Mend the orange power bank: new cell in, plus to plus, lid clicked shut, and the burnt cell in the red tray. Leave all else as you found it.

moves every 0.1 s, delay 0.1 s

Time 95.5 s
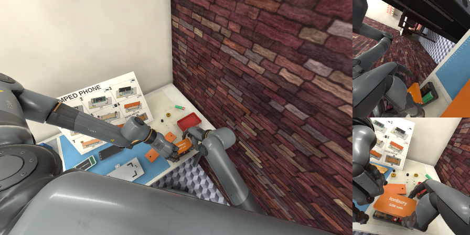C556 R513653315469594485467505594030t516513624i526574625m506545563r486543556e567620216 L494649301542586529432509573053t517501624i528408625m506456575r487459566e392551300 E512556

R535489513500524500500e492500492 L480495483494476504500t500498500i500503500
R535489514500525500500t506530494i497471491e502499496 L479495483493475505500i500503500
R532492512500525500500t505529494i498472491e497500496 L481495484493475505500t500492500i499512499m500500498r500500499
R528496509500525499500e494500495 L484496487493476504500t500497500i500503500m500500499r500501500
R521501506500525499500e499499496 L486497490493476503500t500487499i499511499m500500498r500500498
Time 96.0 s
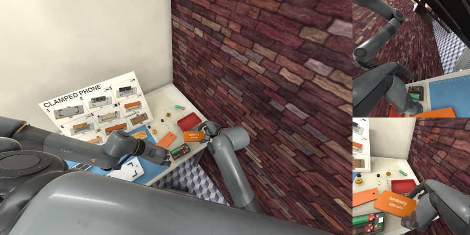C556 R531647322465594499511505599030t517513624i526574625m506545563r486543556e564620212 L483646293520593531407508536040t517494624i527417625m506456575r487459566e380551281 E512556

R515505504500526500500i498473492e501499496 L489499492492475502500t500503500i501493501m500500501r500500501e493501482
R509510500500526500500e494500495 L494500495492475501500e499498499
R505514498500526500500e493500495 L497501499492474501500i501491500e505495514
R501517496500525500500e496500498 L500501502491474500500e508496521
R499518495500525500500e499500502 L503502503491475499500e510499524
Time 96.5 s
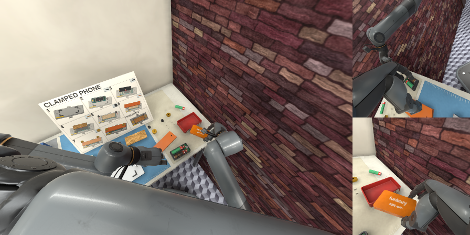C556 R539651324469594515556505583030t517513624i526574625m506545563r486543556e562620210 L477645289504597522401506489040t517492624i527415625m506456574r487460567e378551276 E512556

R498519495500523500500e502501506 L505503504491475498500e511504524
R498519496500520500500e504501509 L506504506492475498500e512507523
R499520498500512500500e504500506 L506504506492477498500e512508521
R500519500t504528495 L506503506493480499500e510507518
R501516500 L504502504495485499500e510505514
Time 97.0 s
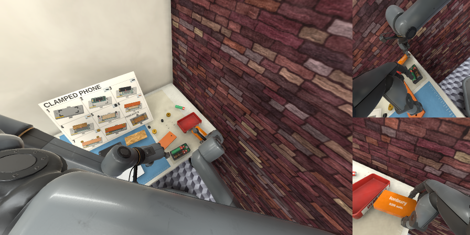C556 R538661322477594525582504557030t517513624i526574625m506545563r486543556e563620212 L480647291500600506416503446041t517493624i527414625m506456575r487460567e384553288 E512556

R501511499 L503501502497490499500e506503509
R500505499 L501501501499494500500
hold
hold
hold
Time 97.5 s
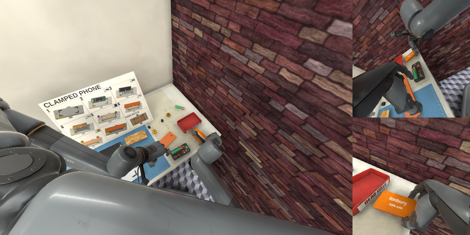C556 R538666322477594525582505557031t517513624i526574625m506545563r486543556e563620212 L481648292500600500427500432041t517493624i527414625m506456575r487460567e386555292 E512556

Rt503522497i498479495
Rt501508500i499493499
R500499500t500499500i500501500
Ri500501500
Rt500499500i500502500
Rt500498500i500502500
